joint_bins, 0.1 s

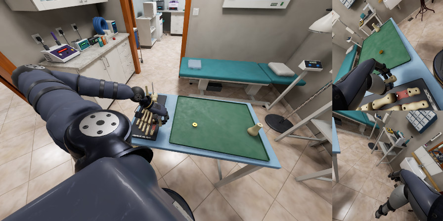R joints 40 124 -41 121 100 -45 23, 384 -493 285, 0 0 -100, 99 -17 0, 96, tips 15 -12 123, 21 106 124, 4 106 125, -13 107 122, -28 104 102. L joints 75 109 -103 129 91 -31 -27, 319 381 71, -1 3 -100, -79 62 2, 14, tips 15 -33 125, 24 -62 125, 6 -62 125, -10 -41 60, -21 -40 55. Torso joints 722. Base. Head 51 48. Camera 100 61 592, 43 52 -74, 77 -63 0

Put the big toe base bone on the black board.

128 128 128 128 128 128 128 255 128 128 128 128 128 128 128 128 128 128 128 128 128 128 128 131 133 124 124 147 121 95 0 128 128 128 128 128 128 128 128 128 128 128 128 128 128 128 128 128 128 128 128 128
